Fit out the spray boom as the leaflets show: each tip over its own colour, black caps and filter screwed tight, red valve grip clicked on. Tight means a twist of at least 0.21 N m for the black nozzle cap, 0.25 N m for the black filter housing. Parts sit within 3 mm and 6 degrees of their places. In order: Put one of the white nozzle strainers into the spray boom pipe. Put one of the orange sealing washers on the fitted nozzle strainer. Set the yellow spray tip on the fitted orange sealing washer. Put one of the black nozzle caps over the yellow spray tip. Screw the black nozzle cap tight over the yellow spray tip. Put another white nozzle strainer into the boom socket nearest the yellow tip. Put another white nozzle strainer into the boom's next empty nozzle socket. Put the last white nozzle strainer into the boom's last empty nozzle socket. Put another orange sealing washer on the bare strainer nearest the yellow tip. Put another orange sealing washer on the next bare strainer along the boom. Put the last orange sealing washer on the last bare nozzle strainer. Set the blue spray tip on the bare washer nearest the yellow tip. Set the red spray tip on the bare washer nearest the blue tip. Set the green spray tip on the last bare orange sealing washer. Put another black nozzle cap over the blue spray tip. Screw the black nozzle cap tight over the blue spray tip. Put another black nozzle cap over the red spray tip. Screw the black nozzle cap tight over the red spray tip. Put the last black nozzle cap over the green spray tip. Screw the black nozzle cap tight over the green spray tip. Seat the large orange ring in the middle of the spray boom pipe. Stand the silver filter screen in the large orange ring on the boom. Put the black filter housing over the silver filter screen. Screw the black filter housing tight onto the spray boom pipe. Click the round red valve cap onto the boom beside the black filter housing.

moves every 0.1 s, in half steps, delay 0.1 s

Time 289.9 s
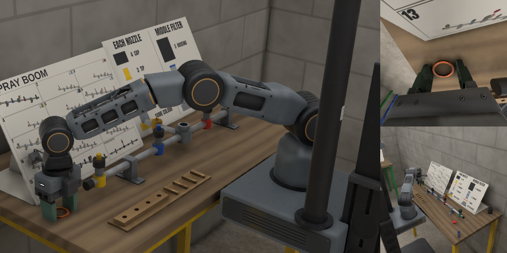C524 R441702567500600500559500581047e518629592

hold
hold
R500500500500500500496
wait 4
R500472500
R500444500
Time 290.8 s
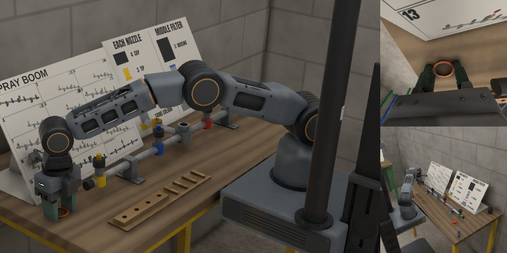C524 R441702567500600500559499581043e518629592

R500424500
R501418502
R508414512
R518414524
